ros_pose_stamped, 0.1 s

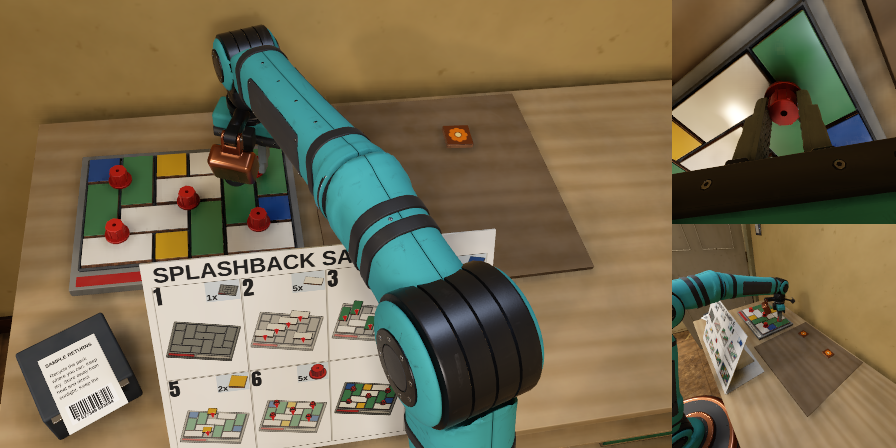R 835 82 51, 0 0 -100, -52 -86 0, 25. Base. Camera 111 231 884, 54 -24 -81, -32 -95 6
pose: {position: {x: 0.8347, y: 0.0823, z: 0.0506}, orientation: {x: -0.963, y: 0.269, z: 0.000, w: 0.001}}
gripper: {position: 0.0250}
base: {forward: 0.0000, left: 0.0000, turn_left: 0.000}

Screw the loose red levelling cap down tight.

pose: {position: {x: 0.8351, y: 0.0820, z: 0.0502}, orientation: {x: -0.819, y: 0.574, z: 0.000, w: 0.000}}
gripper: {position: 0.0159}
base: {forward: 0.0000, left: -0.0001, turn_left: 0.000}
